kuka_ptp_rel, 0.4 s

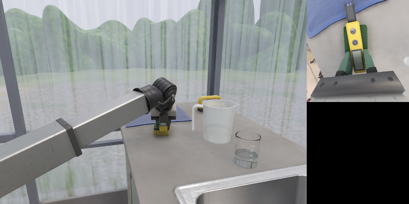R joints 19 102 181 219 23 -83 -50, 886 -249 964, 43 27 -86, 53 -85 0, 31. Camera 152 -662 1288, 82 51 -27, 53 -85 -2

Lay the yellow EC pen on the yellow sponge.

PTP_REL {A1 -0.03, A2 -0.03, A3 0.0, A4 0.0, A5 -0.23, A6 -0.05, A7 0.00}
GRIP(44.5)
